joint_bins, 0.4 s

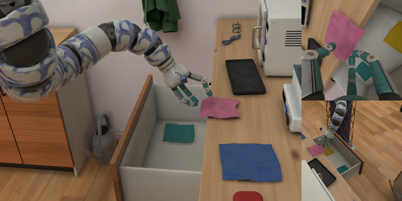R joints -8 4 -27 22 -81 -27 -127, 684 -40 930, 39 -41 -82, -58 59 -57, 32, tips 0 -52 147, 9 5 147, -8 5 147. Torso joints 784. Camera -8 -840 1557, 47 73 -50, 81 -58 -8

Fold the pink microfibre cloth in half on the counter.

136 127 133 123 136 131 141 56 128 128 128 128 128 128 128 128 128 128
